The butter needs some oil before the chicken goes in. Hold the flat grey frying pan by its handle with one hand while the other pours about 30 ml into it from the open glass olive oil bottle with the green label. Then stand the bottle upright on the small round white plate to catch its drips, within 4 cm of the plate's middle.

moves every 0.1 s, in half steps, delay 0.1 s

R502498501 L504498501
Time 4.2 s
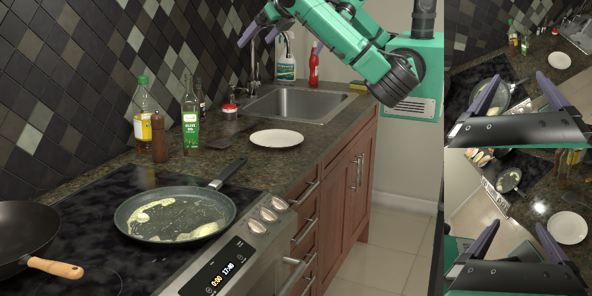C521 R577582683447566447469543585080e654593740 L518559592455565561580499560080e590572533

R504502499 L504502499
R504510499e500512500 L502510499e498512501
R504520501e498524501 L502520499e496524501
R502532501e498534501 L502532501e496536501
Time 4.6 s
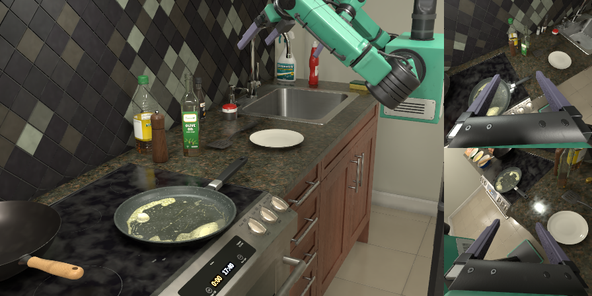C521 R578584683447566447469543585080e654595740 L518561592455565561580499560080e590574533

R502540499e500542500 L502540501e500542500
R502548499e504546499 L504548501e508542498
R502550499e506546500 L504550499e512540497
R504548501e504546501 L504548499e506542498
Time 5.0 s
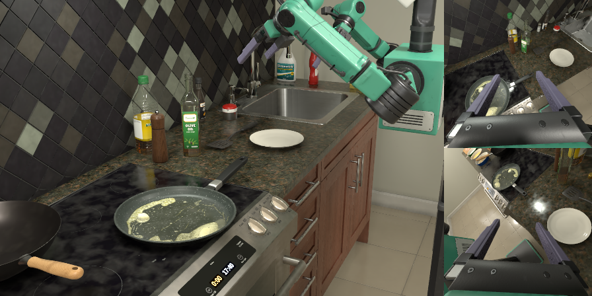C521 R577595683447566447469543585080e655605740 L518572592455565561580499560080e592583532

R504542501e500546500 L504542501e498546501
R502540501e498542501 L504540501e496544501
R502542501e498542501 L502542499e498544501
R502546501e500546500 L502544499e500546500
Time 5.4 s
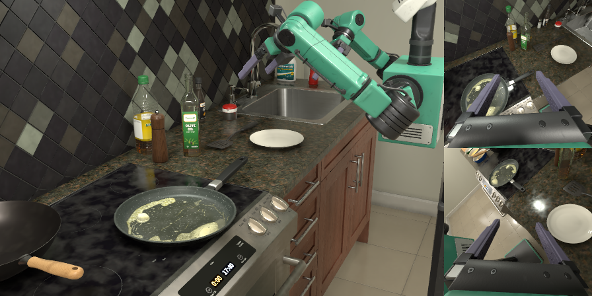C521 R577604683447566447469543585080e655614740 L518582592455565561580499560080e592592532

R504544499e500546500 L504544501e498546501
R504542499e498544501 L504542501e498546501
R502540499e498544499 L504540499e496546501
R502538501e498540501 L502536499e498540501
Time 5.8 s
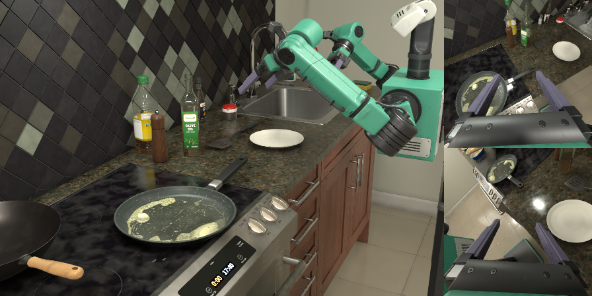C521 R577614683447566447469543585080e655624740 L518591592455565561580499560080e592602532

R502538501e500540500 L502538501e500538500
R502538501e500540500 L504538501e500540500
R502536499e498538501 L504534501e498538501
R504538499e498540501 L504536499e498540501
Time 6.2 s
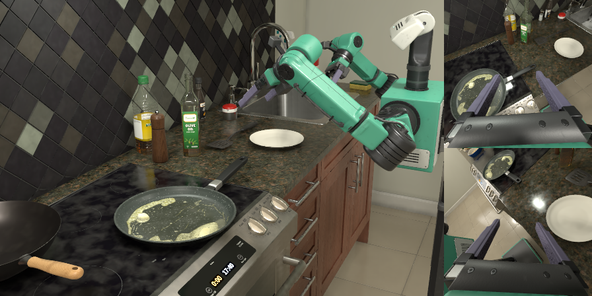C521 R577623683447566447469543585080e655632740 L518600592455565561580499560080e592611532

R504540499e500542500 L502540499e498544501
R502538499e498540501 L502538499e496542501
R502530501e492538500 L502530499e488542503
R502518501e492528500 L502518501e487532504
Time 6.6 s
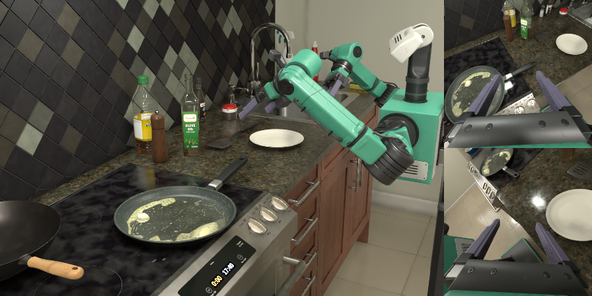C521 R578631683447566447469543585080e654641740 L518608592455565561580499560080e591620533

R502508499 L502508501e496516501
hold
hold
hold
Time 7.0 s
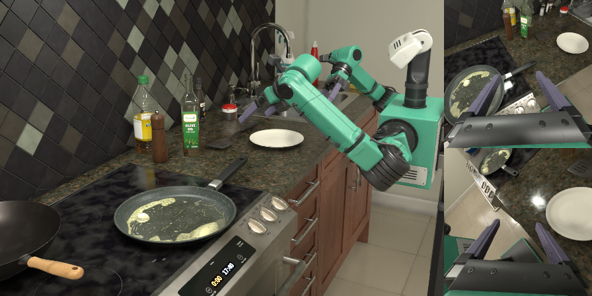C521 R577632683447566447469543585080e654643740 L518609592455565561580499560080e590622533

hold
R503498503501498502500 L500504515501498502500
R504498505 L499508532501496504500
R506498507501496504500 L496514551501494504500
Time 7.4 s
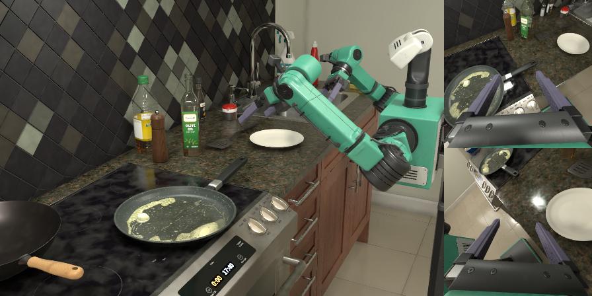C521 R578632683447566447468543585080e654643740 L517610595453564561579500561080e591622533

R507498508504494505500 L493520569504492505500
R508498512504492507500 L488524585504488507500
R508496514505490509500 L486528594505486509500
R509496516505488509500 L486530600505486511500
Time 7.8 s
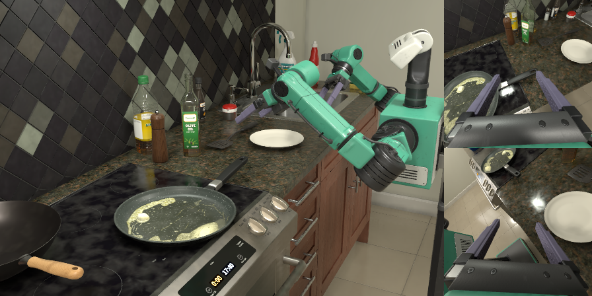C521 R579631686447565445461538584080e656644740 L514615612445560558574502567080e585623535

R511494516505488511500 L486530600505486511500
R511494517506486513500 L483530599507486510500
R511494517508486512500 L483528597507484510500e418544568
R512496519507486510500 L483528597506482513500e427534578
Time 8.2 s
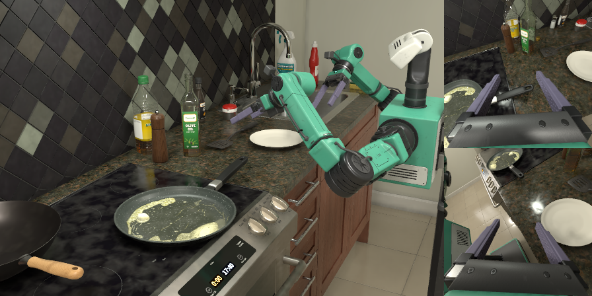C521 R580630690447563443450531581080e659645740 L510622633435554553566505575080e568632546

R512494519505486511500 L483528597506482513500e437528581
R512494519506486513500 L481528597506482513500e444526585
R511494517508486512500 L478528596506480513500
R511494517508486512500 L476528595508478514500
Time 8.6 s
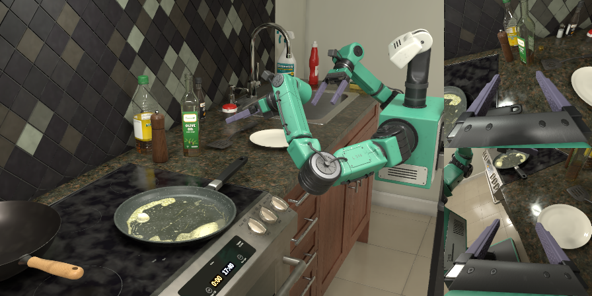C521 R583629694448561440439522576080e661646739 L505629654423545546554507584080e555638565

R511494517505486511500 L475528593509476516500
R511496517505486511500 L473528591508474519500
R511494517508486512500 L470528588508474519500e488506606
R511494516507486510500 L471526579510474518500e492464592
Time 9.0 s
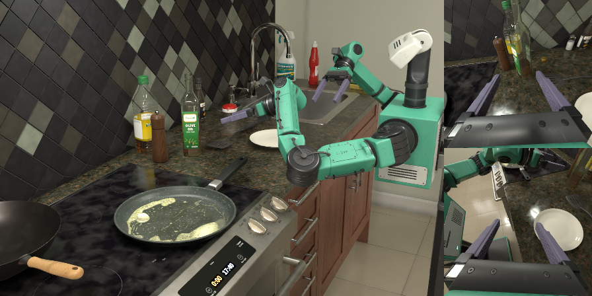C521 R585628698449559438429512570080e662647739 L498635675411533532537507593080e550641587

R510494514505488511500e498504499 L472524567510472518500e497422580
R510496512505488509500e504502499 L467518550510470518500e509410585
R509496510505490509500 L465512537510470520500e522424594
R509496508504492507500 L465506523508472519500e529448585
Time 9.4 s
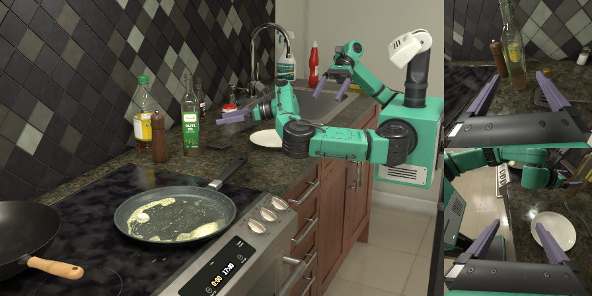C521 R586627702450558435423505564080e663647739 L491639688403518515516504599080e551624606

R506496507504492505500 L467500510507476517500e529472571
R503498503504494505500 L475500499505480511500e525488549
R502498501503496503500 L483500492504486507500e517496535
L491498492504492505500
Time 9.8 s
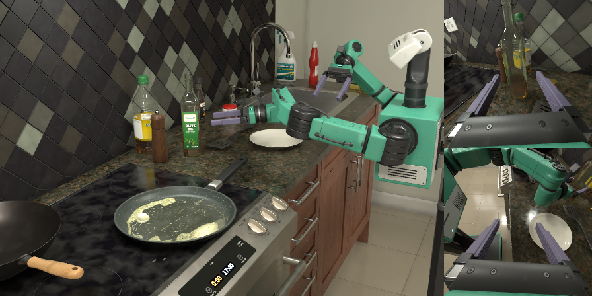C521 R587627703451557434420500560080e663648739 L486639690400508501501501600080e556620618

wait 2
L501498496
R501498498
hold
L501498496
R503496495 L502496493
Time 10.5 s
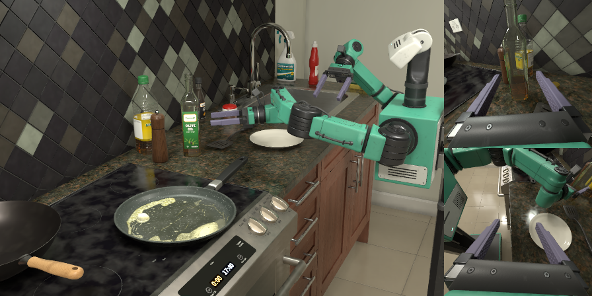C521 R587627704451557434420500560080e663647739 L485639689400507500500500600080e556620618

hold
hold
hold
L486500496e503498503
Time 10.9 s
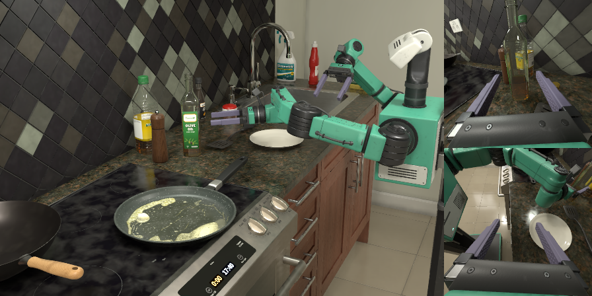C521 R587626703451557434420500560080e662647739 L485639689400507500500500600080e556620618

L469500493e506490507
L450502494e511490509
L436502496e514498521
L434504497e516506526
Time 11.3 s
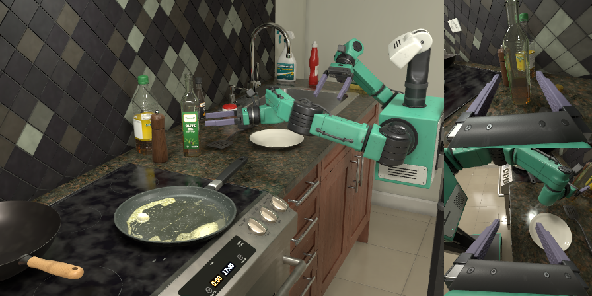C521 R587626703451557434420500560080e662647739 L477640688400507499499500600080e558619621

L443502498e517512528
L456502499e518512526
L470502496e517510522
L484500496500502500500
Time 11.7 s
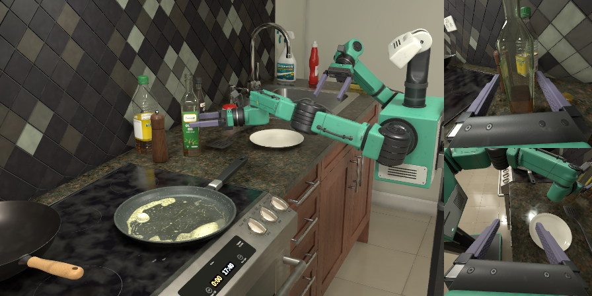C521 R587626703451557434420500560080e663647739 L465640688400507499499500600080e561621627

hold
R501498496
L503498495
hold
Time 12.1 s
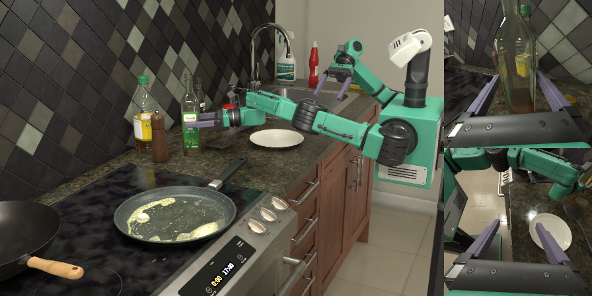C521 R587626703451557434420500560080e662647739 L464641688400507500500500600080e561621627

hold
L501498496500500500460
L501498496500500500460
L503498495500500500460
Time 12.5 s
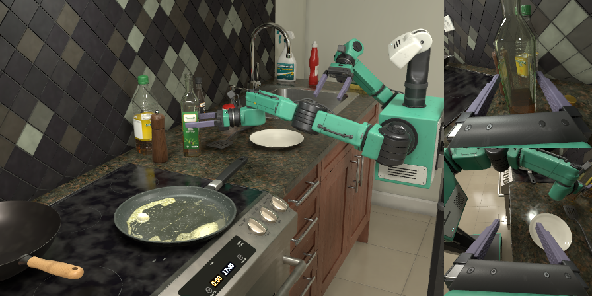C521 R587626703451557434420500560080e662647739 L464640688400507500500500600061e561621627

L503500495500500500460
L501500496500500500490
L501500496502500499490
L503496495502500499490
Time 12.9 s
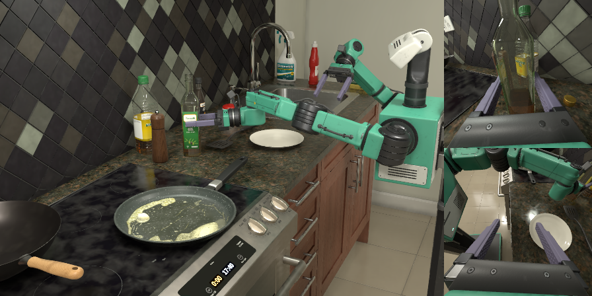C521 R587626703451557434420500560080e662647739 L464640688400507500500500600062e561621627

L505486494
L505472488500500500500e501478496
L508454471
L512448449499498502500
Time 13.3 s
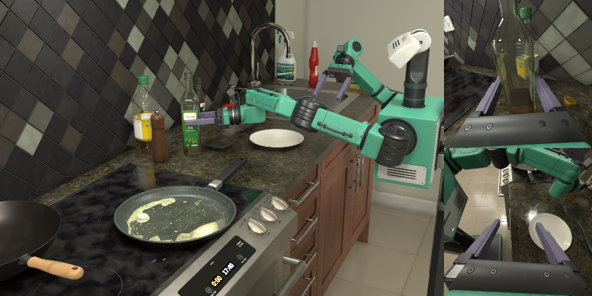C521 R587627703451557434420501560080e662647739 L464636686400507500500500600062e560616623

L511452424494498502500
L509458403490496501500
L507468391487494500500
L506476388485492500500
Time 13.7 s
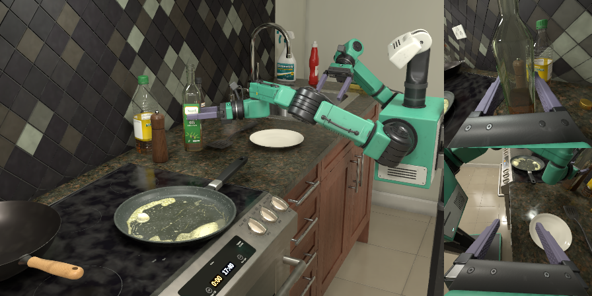C521 R587626703451557434420500560080e662647739 L467629667400508498498507600062e557605605

L506480388484492501500
R501500496 L506482388482494501500
R492502488 L504486388480494502500
R479504479 L504490386479492500500
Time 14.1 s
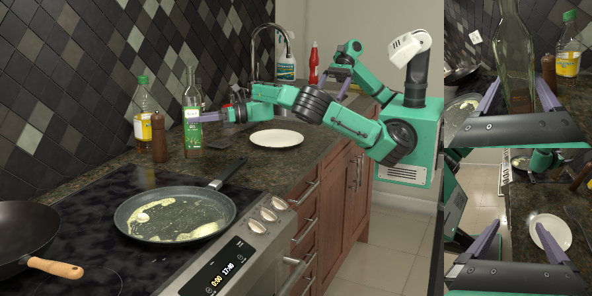C521 R586627702451557434420500560080e662648739 L468626644401507492494521598062e558600585

R461508466 L504492386479492500500
R447510455 L502490387479494500500
R434514445501500502500 L502492387479494500500e519528409
R425516437501498502500 L502494389479494500500e518554405
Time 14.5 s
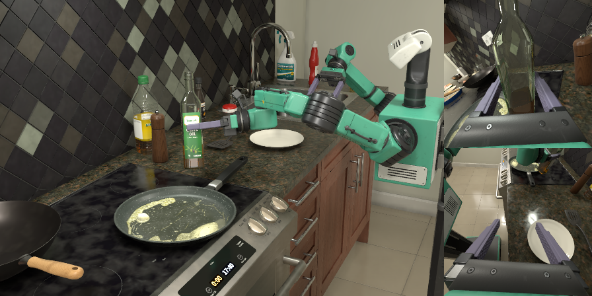C521 R575629693452558434420500559080e652648738 L469626620401507487490536593062e562602566

R422518433 L502496389479494500500e522572406
R421520436500498500500 L502494389479494500500e530582412
R421520438 L502494389477496499500e539586422
R421520438499498502500 L502494389477496499500e545582434
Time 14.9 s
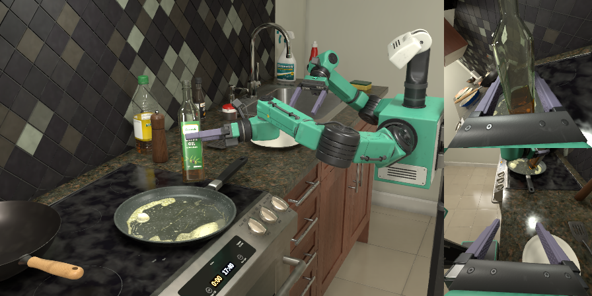C521 R557634679454558433418501558080e636649733 L470627596402507483489551585062e570620546

R423520437499498502500 L502494389479494500500
R424522439499498502500 L503496391479494500500
R422524440501496502500 L503496391477496499500
R422526440501496502500 L504498393476498497500
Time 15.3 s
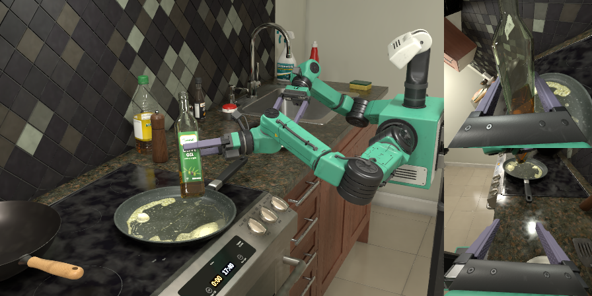C521 R540639665456558432416500555080e621648725 L470627572403506478487565575062e582636536

R424526439499498502500 L502498393478496496500
R424528439499498502500 L502498393479496498500
R424530441499498502500 L503498397477498499500e537530491
R428530440499498502500 L501498399479498498500e531522493
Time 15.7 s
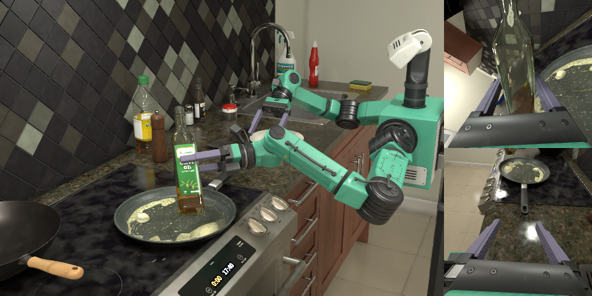C521 R523646651458558430415500552080e609646712 L470628549403505476488577563062e592645533

R435532444 L501496412480498497500e520512496
R448530453 L502496430482498497500e515500495
R465524467 L504494451487498500500
R479516477 L505494467492498500500
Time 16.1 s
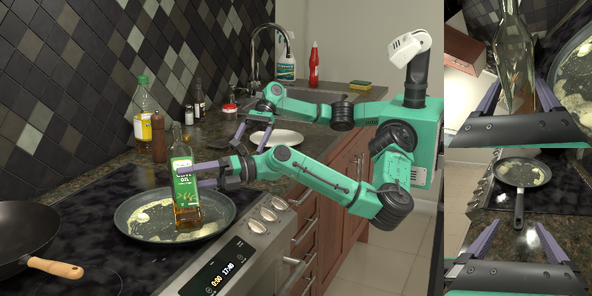C521 R511652639458558430414500551080e602643700 L469629532403504475489584554062e596646532

R493508490 L506494484
R501500498500500500500
L505494503498500501500
L503494503
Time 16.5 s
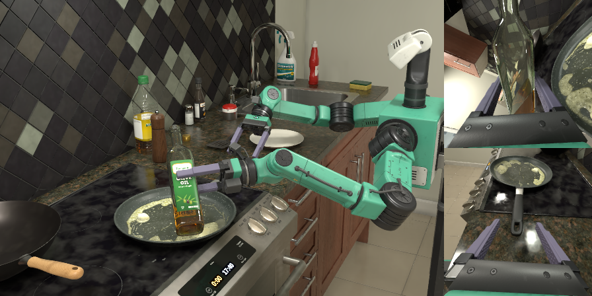C521 R510654638458558430414500551080e601643698 L470629530403504474489585552062e597646532

hold
hold
R506498505 L506494505
R506498507 L508492506
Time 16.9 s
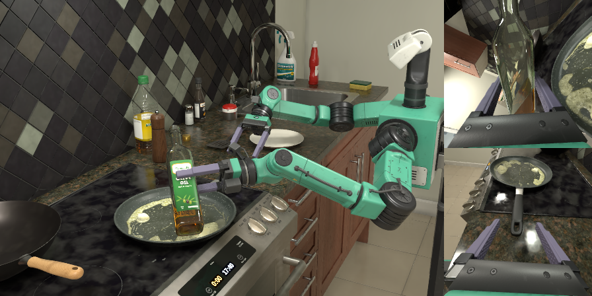C521 R510654638458558430414500552080e601643698 L469629530403504474489585552062e596646532

L508492506
L505492503498502501500
hold
hold
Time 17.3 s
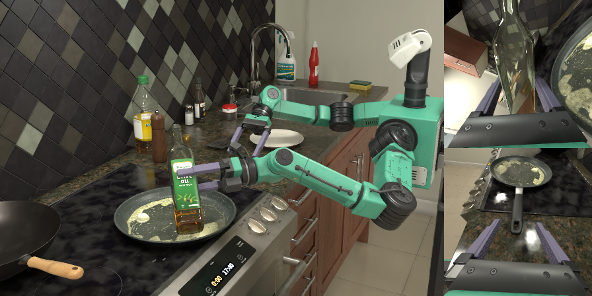C521 R510654638458558430414500552080e601643699 L470628531403504475490585552062e597646532

R502502493 L508502498496500499500
R500510485 L512508492489500499500
R495518476 L512514486483500499500
R489522470 L508516485480500497500
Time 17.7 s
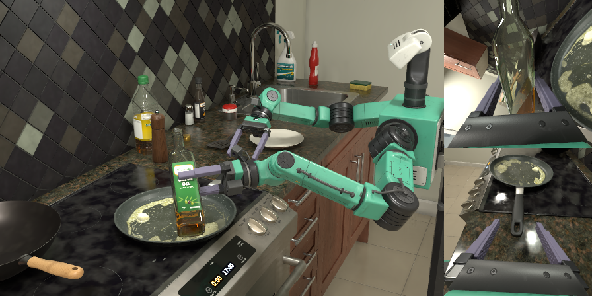C521 R509656635458558430414500551080e601643696 L471631529403503475491588546062e599647532

R488522472 L507516488479500498500
R489520476 L505516490478498496500
R492516481 L507512494482498497500
R496510487 L506506498489500497500
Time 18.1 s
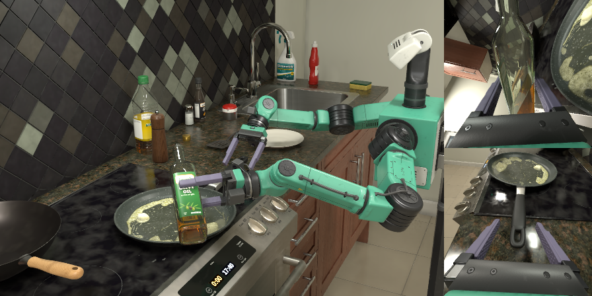C521 R506661629458558430414500551080e599643690 L471635526404502474494594533062e601647531

R500504494 L506500500494500500500
L504494501
hold
hold
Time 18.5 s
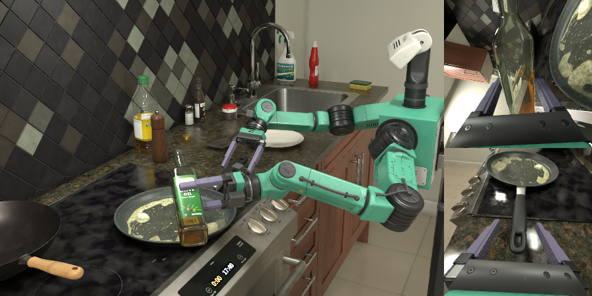C521 R505662628458558430414500552080e599643689 L471636526404502474494595530062e601647531

hold
hold
R504498501500500500460 L504494501496500501500
R504498501500500500460 L504496501494500500500
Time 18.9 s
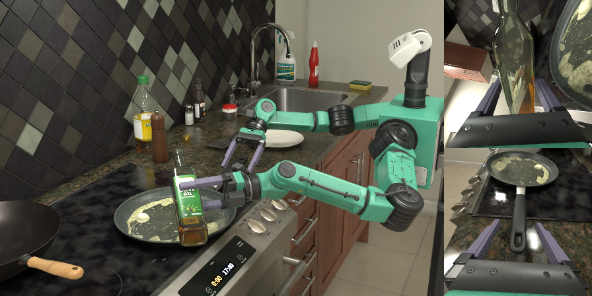C521 R505662628458558430414500552080e599643689 L471636526404502474494595530062e601647531

R506496500501500502460 L506500498494500500500
L506502498491500498500
R505498503500500500460 L505504496487500498500
R504498501500500500460 L505504496485500498500
